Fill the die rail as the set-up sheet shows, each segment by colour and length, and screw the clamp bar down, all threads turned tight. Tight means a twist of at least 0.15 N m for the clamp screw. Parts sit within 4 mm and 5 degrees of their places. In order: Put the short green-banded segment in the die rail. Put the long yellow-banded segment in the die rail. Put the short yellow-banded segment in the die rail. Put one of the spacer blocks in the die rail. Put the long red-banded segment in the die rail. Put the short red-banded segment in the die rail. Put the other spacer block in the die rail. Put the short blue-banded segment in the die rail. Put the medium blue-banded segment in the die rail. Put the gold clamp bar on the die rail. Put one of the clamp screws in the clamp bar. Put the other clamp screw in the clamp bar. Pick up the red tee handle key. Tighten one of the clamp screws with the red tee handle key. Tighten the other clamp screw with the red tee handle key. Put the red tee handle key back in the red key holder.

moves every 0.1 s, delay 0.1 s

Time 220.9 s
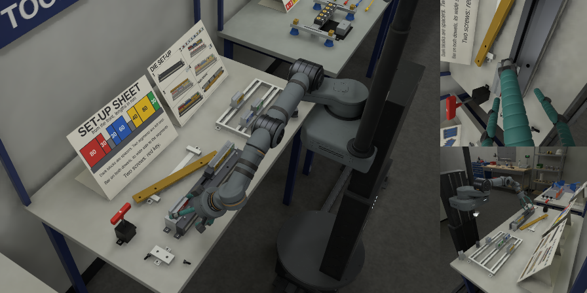C547 R471839491447578534579531552105e538761513

R512446501499500498460
R511448510498501496460
R514465531495503491460
R518485549491504486460
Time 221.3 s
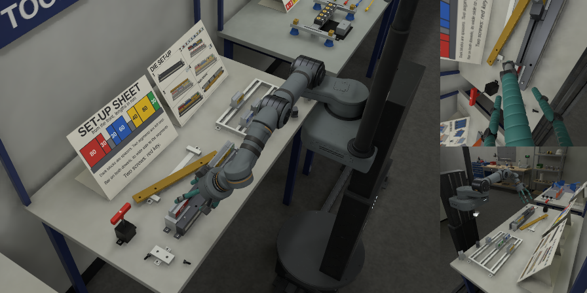C547 R476817493450581531580530551090e542744518

R519498559489504483500
R520504561488503482500
R520507560488504482500
R520507559489504483500
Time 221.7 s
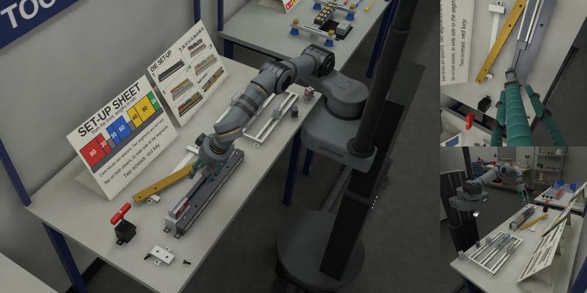C547 R484816516470593520588519544058e544731543

R522506559490504485500
R524505559491504487500
R526505559492504489500e511489547
R527505558494503491500e515491543
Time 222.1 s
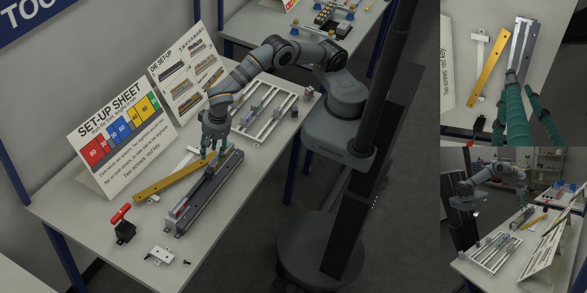C547 R495819544493600505593505537054e546724567

R529505557497503494500
R531504555499504497500
R532504555500504498500
R532503555500504498500
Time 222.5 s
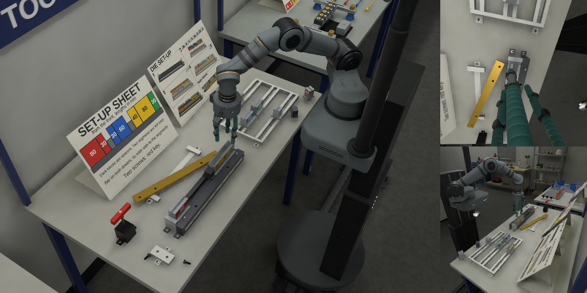C547 R508821569499600500595501532054e556718583

R532503555500504499500
R531503555500503499500
R532503554500503499500e525494526
R532503554501504499500
